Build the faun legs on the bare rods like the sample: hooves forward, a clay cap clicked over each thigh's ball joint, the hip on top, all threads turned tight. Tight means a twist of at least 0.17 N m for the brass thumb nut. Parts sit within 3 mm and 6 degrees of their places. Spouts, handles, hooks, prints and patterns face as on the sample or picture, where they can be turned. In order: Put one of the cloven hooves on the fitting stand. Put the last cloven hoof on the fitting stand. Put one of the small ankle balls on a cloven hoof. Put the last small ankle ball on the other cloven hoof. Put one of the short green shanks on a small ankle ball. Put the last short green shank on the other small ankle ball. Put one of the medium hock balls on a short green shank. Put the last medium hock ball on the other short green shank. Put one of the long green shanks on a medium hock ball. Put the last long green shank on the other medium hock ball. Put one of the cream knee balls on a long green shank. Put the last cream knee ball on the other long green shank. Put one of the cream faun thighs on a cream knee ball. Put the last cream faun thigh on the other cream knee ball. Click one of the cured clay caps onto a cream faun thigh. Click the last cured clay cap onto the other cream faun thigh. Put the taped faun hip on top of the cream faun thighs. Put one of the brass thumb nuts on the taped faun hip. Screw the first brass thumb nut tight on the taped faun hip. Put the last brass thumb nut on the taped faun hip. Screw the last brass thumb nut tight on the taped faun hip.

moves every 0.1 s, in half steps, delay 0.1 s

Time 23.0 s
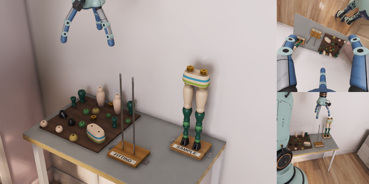C530 R464598506499600500426500568142t500418647i571541647m429541647e378534494

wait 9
R500502502t500501500i499500500m501500500
R495512508500496500500t500512500i490494500m510494500
R489524517500492502500
R480540529500490502500t500510499i491495499m509495499
R475554538498486502500t500507499i491495499m509495499
R471566546498480502500t500506500i490495500m510495500
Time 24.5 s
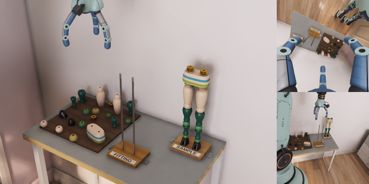C530 R461605510498600500422499563120t500431647i559534647m441534647e377534495

R466574554500478504500t500505500i490494500m510494500
R464580558500478504500t500506500i489494500m511494500
R464580558500476504500t500507500i490494500m510494500
R466578556500476504500t500508500i490494500m510494500
R466580554500478504500t500509500i490494500m510494500
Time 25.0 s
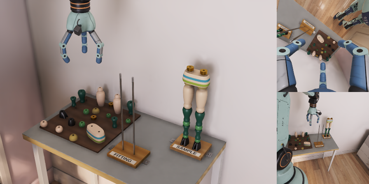C530 R452626525495600497411497545089t500442646i543525647m457525647e378535500

R464582556500478504500t500509500i490494500m510494500
R464580556500476504500t500509500i490494500m510494500
R464580556502476504500t500511500i490494500m510494500
R464580558502478504500t500512500i490494500m510494500
R464578556502478504500t500512500i496497500m504497500
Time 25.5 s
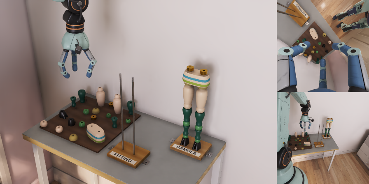C530 R442648541492600495403493524056t500457647i528516647m472516647e384540509

R464578556502478504500t500512500i496498500m504498500
R466578556502478504500t500503500
R466580556502478504500t500510497i484491494m516491494
R464580556502478504500t500505500i499499500m501499500
R464578556502478504500t500512496i487492494m513492494
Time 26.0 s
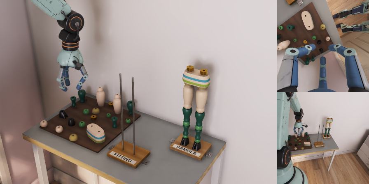C530 R432671556489599493401489503028t500472645i517510644m483510644e391549522

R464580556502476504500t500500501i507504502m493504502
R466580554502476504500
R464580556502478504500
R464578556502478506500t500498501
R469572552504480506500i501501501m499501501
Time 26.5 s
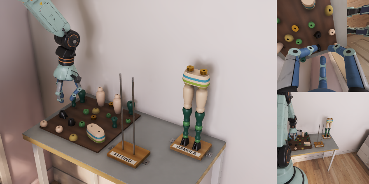C530 R422693572486599491403485480035t500474646i522513646m478513646e395565539

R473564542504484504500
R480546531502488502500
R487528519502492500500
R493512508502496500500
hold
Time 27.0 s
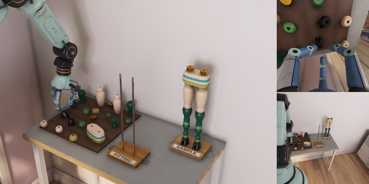C530 R417706580484598490407482468037t500473646i523513647m477513647e396574546

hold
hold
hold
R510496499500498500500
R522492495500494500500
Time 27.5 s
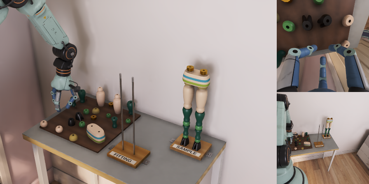C530 R417706581484598491407482468037t500473646i523513647m477513647e396574546

R543484491500490500500
R559480488500484500500
R563490488500480500500
R555506490500480500500
R534516494500484500500
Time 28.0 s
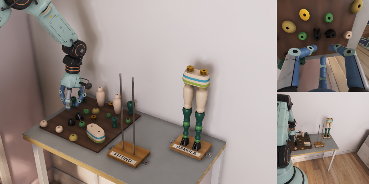C530 R430703578485598489412482456037t500473646i523513647m477513647e402576543

R512520497500490500500
R502514498
hold
hold
R504504500500500498500
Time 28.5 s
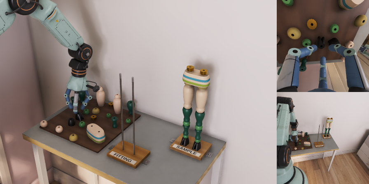C530 R433706577486598488415482450037t500473646i523513647m477513647e403578543

R510512499498498498500
R510524499
R506532498
R502528498
R500518500
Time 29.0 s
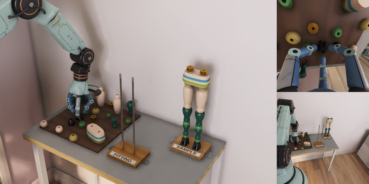C530 R435712577487598487416482449037t500473646i523513647m477513647e405583545

R500510500
hold
hold
Rt500505500i495497500m505497500
hold
Rt500505500i495497500m505497500
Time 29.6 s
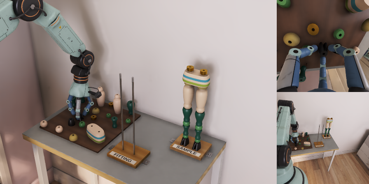C530 R435713577487598487416482449030t500477646i520512647m480512647e405584545

Rt500505500i495497500m505497500
Rt500505500i495497500m505497500
Rt500501499i497498498m503498498
Rt500505497i492495495m508495495
Rt500509495i487492492m513492492
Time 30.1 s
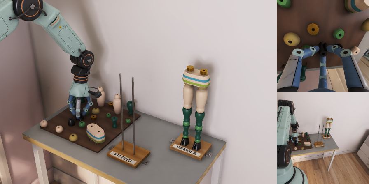C530 R435713577487598487416482449023t500479646i517510647m483510647e405584545

Rt500511495i486492493m514492493
hold
Rm513493494
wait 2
R500486500
R502470498500502500500
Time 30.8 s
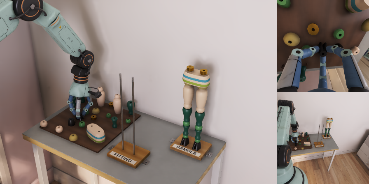C530 R435713577487598487416482449022t500480646i516509646m484509646e405583545

R511446487500508498500
R522428473500518498500
R533418460502528498500
R539420452500532498500
R543420449500536498500
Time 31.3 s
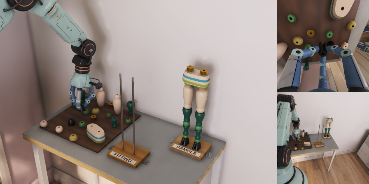C530 R441695570487599491408485464022t500480646i516509646m484509646e404569535

R543420449500536498500
R541420449500536498500
R541422449500536498500
R543422449500534500500
R543420449500534500500
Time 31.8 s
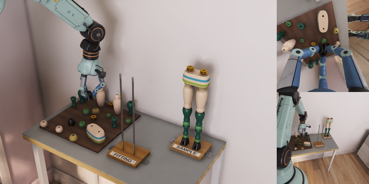C530 R452673556487599496401487497022t500480646i516509646m484509646e402557521

R544420447500536500500
R544420447500536500500
R545420449500536500500
R545420449500536500500m512492494
R543422449500536502500
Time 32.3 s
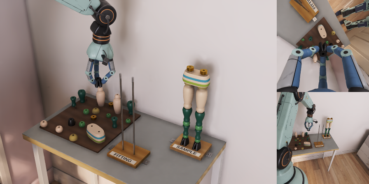C530 R465651541487599502406487531022t500480646i516509646m484509646e401550510

R545422449500536502500
R547424449500536502500
R551430451500536502500
R562446448500536502500
R570468444502534502500
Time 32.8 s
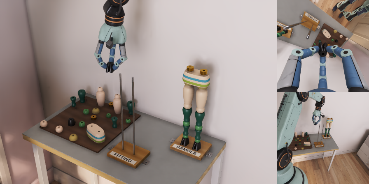C530 R478630527487599507423485562022t500480646i516509646m484509646e405551502

R570492440502534504500
R560510440500530504500
R543514455500522502500
R526510474500514500500
R511504489
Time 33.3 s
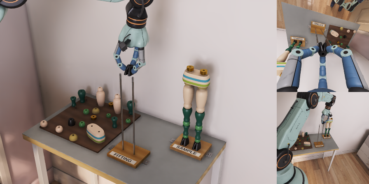C530 R494629513486598511442483580022t500480646i516509646m484509646e416561496

R502502496
hold
R500500500
hold
R498504502498502498500
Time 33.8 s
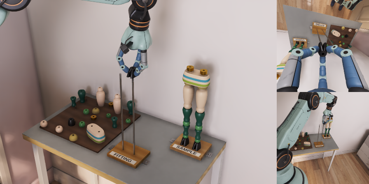C530 R494629512486598511443483581022t500480646i516509646m484509646e417561496

R498510504496502496500
R498512502496502496500i488493494
R500514502
R500524500
R500536500502500500500
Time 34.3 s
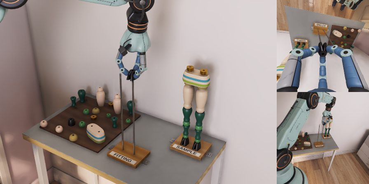C530 R494634512489599509444486582022t500480646i516509646m484509646e415560497

R500542500508500507500
R502546498513500515500
R504552496521500519500
R504552496525500524500
R502552496526500526500
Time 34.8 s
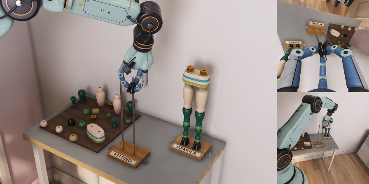C530 R494646512475594524448467578022t500481646i516510646m484509646e425571493

R502556498525500524500
R500568500515500515500i488491493
R498580502
R498588504498500498500i489490493m513491492
R498596504496500496500
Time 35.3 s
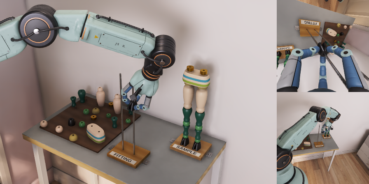C530 R495666512466588533452453574022t500481645i516510646m483510647e433585490

R498598504
R498600502
R498600502
R498598502
R498598502
